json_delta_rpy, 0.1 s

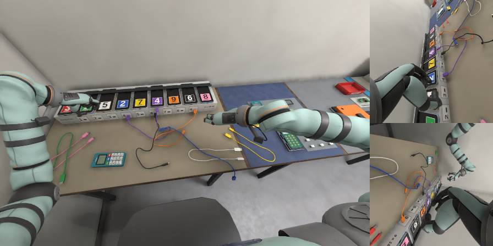R 440 -176 934, 71 0 -71, 0 100 0, 12, tips 14 22 90, 15 57 92, 5 36 62. L 535 292 925, 15 10 -98, -56 83 0, 12, tips 14 -22 90, 14 -57 92, 5 -36 62. Base. Head -9 46. Camera 153 -13 1329, 57 -10 -82, -15 -99 2

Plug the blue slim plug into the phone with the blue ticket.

{"right": {"position": {"x": -0.3, "y": 0.2, "z": 0.2}}, "left": {"position": {"x": -0.4, "y": -3.7, "z": -0.2}, "rotation": {"roll": 0.0, "pitch": 0.0, "yaw": 1.0}}}
